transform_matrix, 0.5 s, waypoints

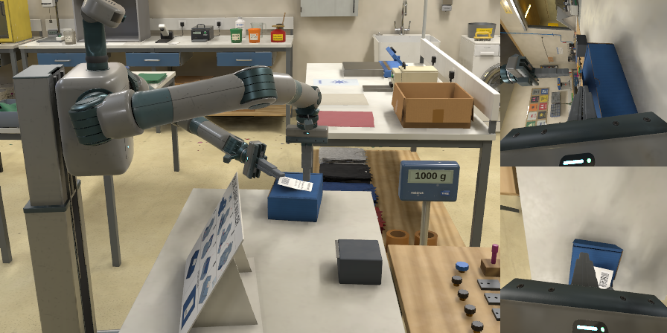R 677 12 950, 0 0 -100, -97 26 0, 0. L 608 153 905, 56 -81 -17, -21 6 -98, 0. Base. Camera 379 -1802 1617, 6 94 -33, 100 -7 -2
right matrix: -0.256 -0.967 0.000 0.677 -0.967 0.256 -0.002 0.012 0.002 -0.001 -1.000 0.950; gripper: 0.000
left matrix: -0.800 -0.214 0.560 0.608 -0.582 0.056 -0.811 0.153 0.142 -0.975 -0.169 0.905; gripper: 0.000
base: 0.000 0.000 0.000

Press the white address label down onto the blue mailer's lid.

right matrix: -0.256 -0.967 0.000 0.687 -0.967 0.256 -0.001 0.075 0.001 0.000 -1.000 0.930
left matrix: -0.793 -0.262 0.550 0.606 -0.584 0.067 -0.809 0.154 0.175 -0.963 -0.206 0.902
